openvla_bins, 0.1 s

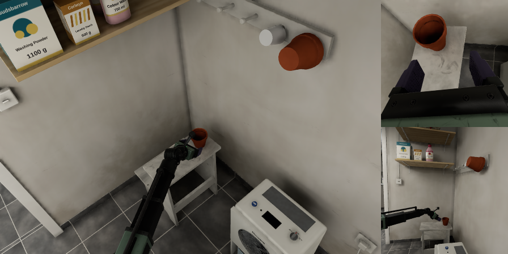R 8 101 1594, 47 -15 87, 83 41 -38, 83. Base. Camera 1878, -9 -67 -74

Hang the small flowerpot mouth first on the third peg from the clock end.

129 135 136 126 127 129 226 128 128 128
